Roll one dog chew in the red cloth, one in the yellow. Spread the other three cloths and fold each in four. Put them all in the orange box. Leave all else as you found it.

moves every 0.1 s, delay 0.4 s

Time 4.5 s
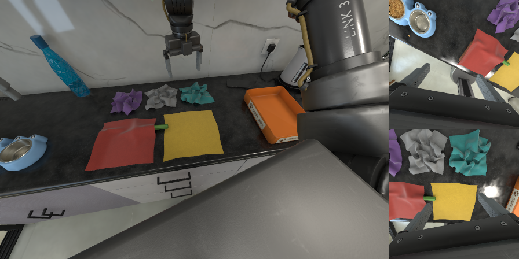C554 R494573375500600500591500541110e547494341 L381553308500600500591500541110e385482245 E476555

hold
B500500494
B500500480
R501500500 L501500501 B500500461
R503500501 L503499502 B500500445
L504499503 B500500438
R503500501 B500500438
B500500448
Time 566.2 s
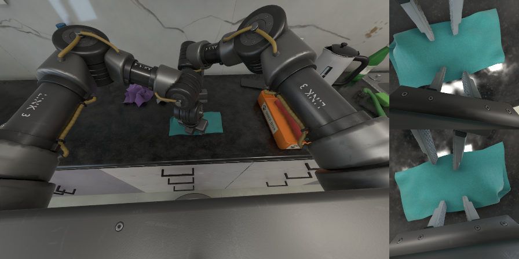C556 R505627358502596471400500494040e542533332 L506627336513595527591500458039e442539330 E497556

R500504499 L500502501
R500505499 L500504501
R500505499 L500504501
L500505501
R500504499500500500495 L500504501499500500495
hold
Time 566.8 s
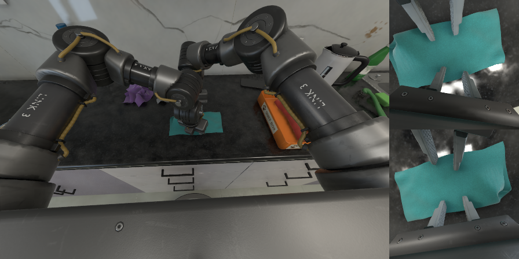C556 R505628358502596471400500494040e542533333 L506628336513595527591500458039e442540330 E497556

hold
L501504501
R500504500499500500495 L501504501500501500495
hold
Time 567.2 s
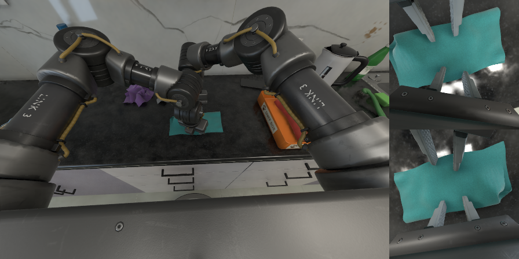C556 R505628358502596471400500495035e542533333 L506628337512595527591500458036e443540331 E497556

R500505500500500500495 L501504500500500500496
hold
R500504500500500500495 L501504500499500499495
hold
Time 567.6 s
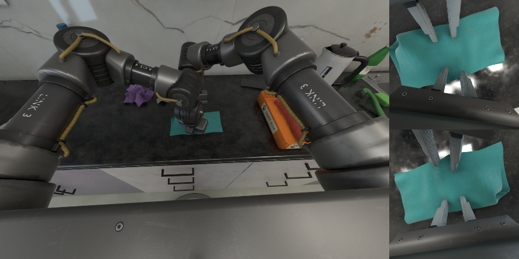C556 R505628358502596471400500495030e542534333 L506628337512595527591501458029e443540331 E497556

R500504500499500500495 L500504500499500499495
hold
R500505500500500500494 L501505500499500500495
hold
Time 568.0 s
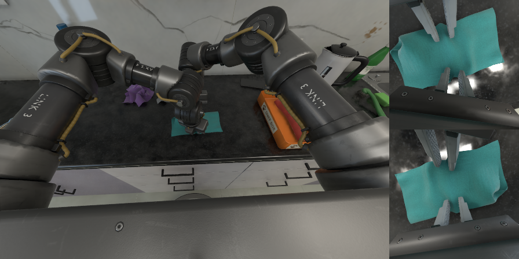C556 R505628358502596471400500495021e542533333 L506628337512595527591500458021e443540331 E497556

R500504501500499500494 L500504500499501500494
R500504501500499500494 L500504500499501500494
R500504501500500500500
R500505501 L501505500
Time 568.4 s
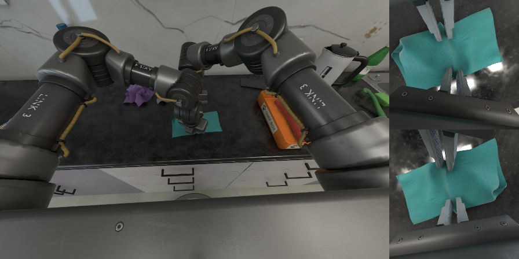C556 R505628358502596471400500495012e542534333 L506628337512595527591500458012e443540331 E497556

hold
hold
R500504502
hold
R500505501
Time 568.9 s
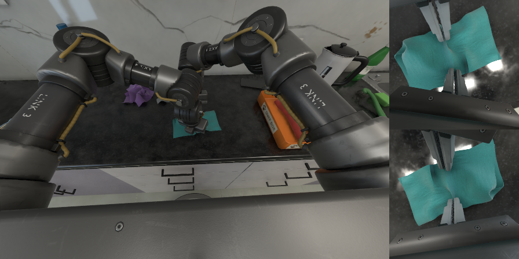C556 R505628358502596471400500495003e542534333 L506628337512595527591500458004e443540331 E497556

hold
hold
hold
hold
R500504502
hold
R500505501
hold
hold
hold
hold
R500504502
hold
R500505501
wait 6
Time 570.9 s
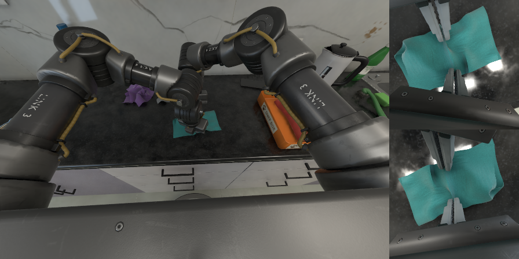C556 R505628358502596471400500495003e542534333 L506628337512595527591500458004e443540331 E497556

hold
hold
R500504502
hold
R500505501
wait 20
R501498501 L500498499
R501492501e504497501 L500492499
R501484502500501501500e506494501 L500485499500501499495
R500479501 L500480497
R500477499501502500500 L499478496500501500500
R500476499 L499477497499501500500
R502477501500502500500 L499478497499502500500
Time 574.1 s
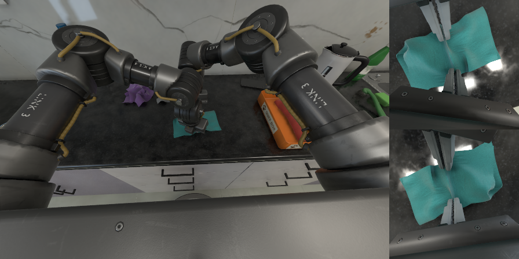C556 R505626357502596471400500495003e543533333 L506626337512596527591500457004e442538330 E497556

R502477501500502500500 L499478497499502500500
R502478499500504500500 L499478495499503500500e497478495
R502477497500506500500 L498478494499504500500e495471493
R504477495500510500500 L497478492498507500500
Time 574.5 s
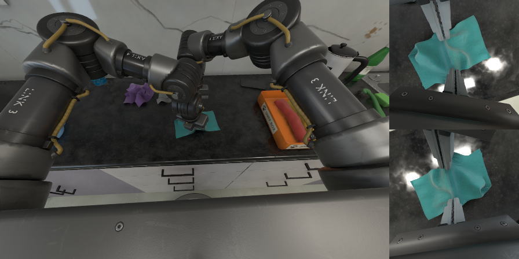C556 R505618357501596471400500497003e545527332 L506618336513595527590500456001e440532329 E497556

R506477494500513500500e523482499 L495478492498509500500
R507478492499516500500e528485500 L495480491498510500500
R508480490499517500500 L494481490498511500500
R508483489499518499500 L494484488497511500500
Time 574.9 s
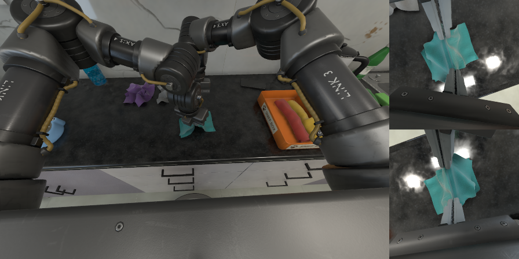C556 R506609356499595470400500503003e549522332 L505609335515595526588500452001e438522327 E497556

R508486488498518499500 L494486488497512500500
R507489486497518499500e528498501 L494490488497512500500
R507492484497518499500e530498500 L494493487496513500500
R508494482497519498500e531502500 L494495486495514500500
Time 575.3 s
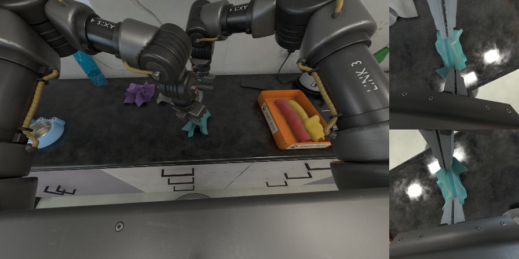C556 R508601352493595470403500523003e561517332 L503601332518596522581498441001e432517325 E497556

R509494479496520498500 L494495485495514499500
R509495476495520498500 L494495483495515499500
R508495474495520498500 L494496482494515499500
R508497473494520497500 L494497481493516499500
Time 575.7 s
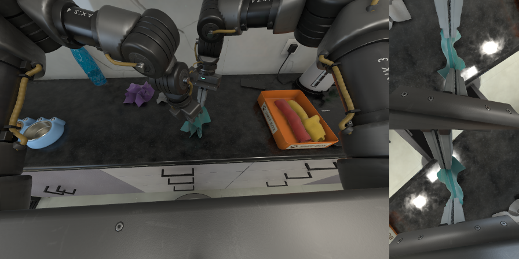C556 R511597346487594469411502545003e572517332 L501597327522596515570495429001e427516324 E497556

R508497472494520497500 L494498481493516498500
R507498471494519496500 L495498480493515497500
R506498470494518496500 L496499480494514498500
R506500468494518495500 L497500478494514498500
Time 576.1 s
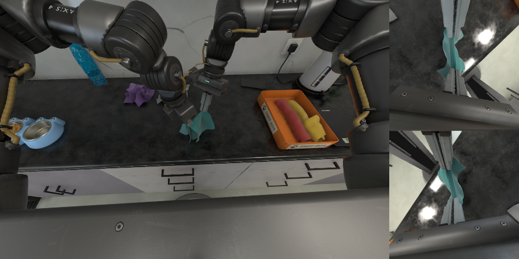C556 R513595337480592467426508567003e585521332 L499595322526597505555490417001e421517323 E497556

R506501466493517495500 L497501477494514498500e494504500
R506501464493517494500e516507498 L498502475493514497500
R505501461493517494500e513507498 L498502474493514497500
R505502460494516494500e511506498 L498502473493514496500
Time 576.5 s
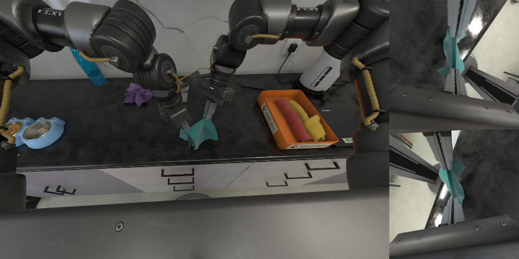C556 R516595326476591465445517582003e593526332 L498594314529595492537481409001e417520323 E497556

R505502462494514495500 L498502473493513497500
R504503466494512495500 L499503475494511497500
R504503471495510496500 L499504478495508498500
R503505476496507497500 L499505482496506498500
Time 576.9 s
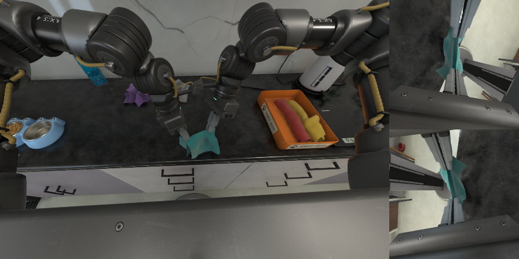C556 R517595312474589464466527590003e598529331 L497595305530593479519472406001e414523323 E497556

R502506479496505497500 L499506485496505498500
R502508482496503497500 L499508487496504499500
R502509485497503498500 L499510488497503499500
R502510487498502498500 L499510490497503500500
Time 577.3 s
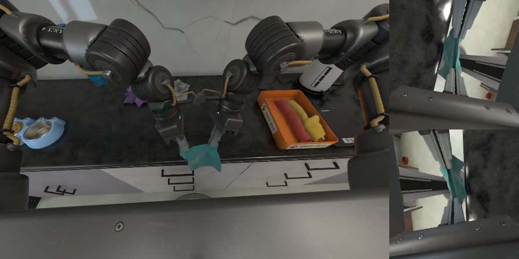C556 R518596299472588462482534592003e600532331 L497596296531590469506465406001e414527324 E497556

R502508489498502498500 L499508492
R502505493 L499505495
L499502497500501500500
L499501499
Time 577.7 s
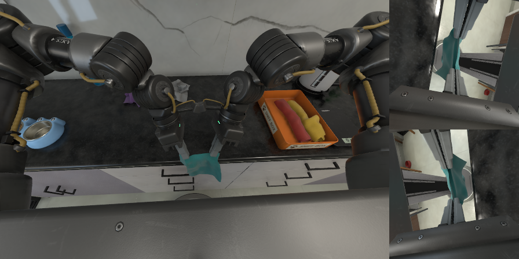C556 R519599293472587460488538592003e599535332 L498599291532587463500461408001e414531325 E497556

hold
hold
hold
hold
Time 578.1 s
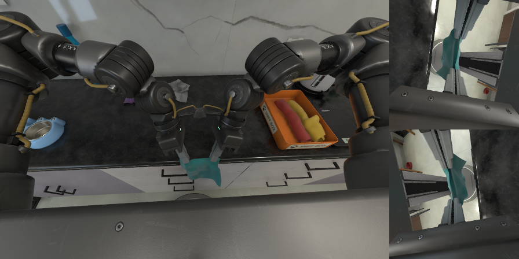C556 R519601291473587459489539591003e599536332 L498601289531587462499460408001e414533326 E497556

hold
hold
hold
R501502499 L499501499
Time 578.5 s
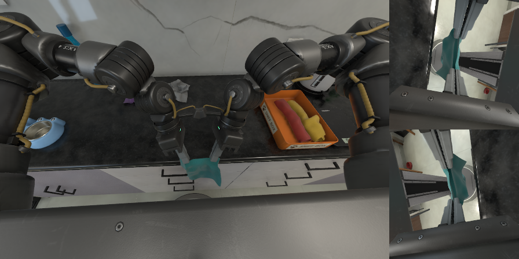C556 R519601291473587459489539591003e599536332 L498601289531587462499460408001e414533326 E497556

R501508499 L499508499
R501515498499499499500 L499516499
R501522498 L499522499499501501500
R501525498 L499525499
R501525497 L499525499
R501522498500500499500 L499523500500500501500
R501518502 L499519504e503510501
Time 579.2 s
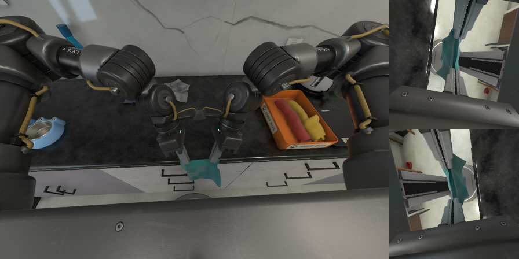C556 R519605291473587458489540591003e598541333 L498605289531587462498460408001e415537327 E497556

R500516507e499508501 L499516508501500501500
R500513514501500499500e499504500 L498514515502500501500
R500512520502500499500e500502501 L498512520
R500510524e501502501 L497511524502500501500
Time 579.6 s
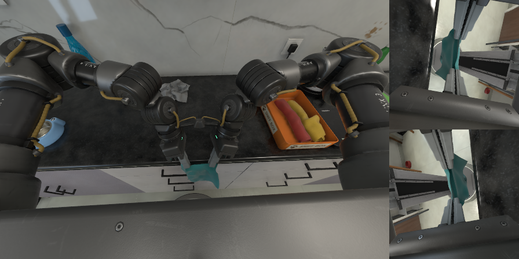C556 R519614290474587458489540591003e597548334 L498614289530587461498459409001e416543328 E497556

R500510525502500500500e502501501 L497510525502500501500
R500508525503500500500 L498508526503499501500
R500508525504501500500 L498508526504499501500
R500506526504501499500 L498506527505499500500
